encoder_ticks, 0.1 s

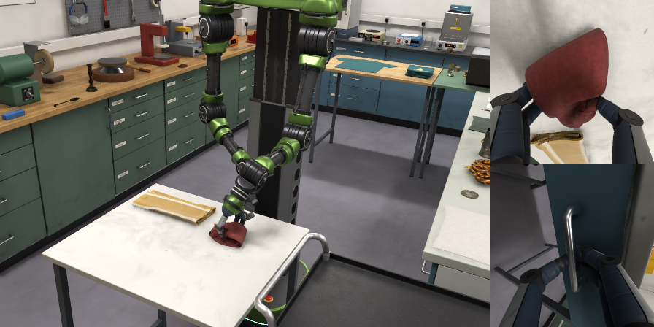R joints -61 -9 78 -20 -61 70, 378 25 40, 86 -1 -50, 50 0 86, 0, tips 0 -4 143, 12 1 143, -12 1 144. L joints -2 11 82 20 -54 163, 598 147 145, -1 -17 -99, 96 -27 4, 42, tips 0 26 144, 12 -38 146, -12 -28 146. Torso joints 740. Base. Camera 1844 827 1045, -82 -41 -41, -46 88 4
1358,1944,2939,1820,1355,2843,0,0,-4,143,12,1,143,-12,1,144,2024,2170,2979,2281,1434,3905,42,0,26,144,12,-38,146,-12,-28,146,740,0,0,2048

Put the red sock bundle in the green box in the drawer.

1352,1940,2948,1821,1349,2846,0,0,18,130,12,-12,136,-12,-13,136,2025,2166,2979,2289,1443,3899,7,0,8,138,12,-21,143,-12,-13,142,740,0,0,2048
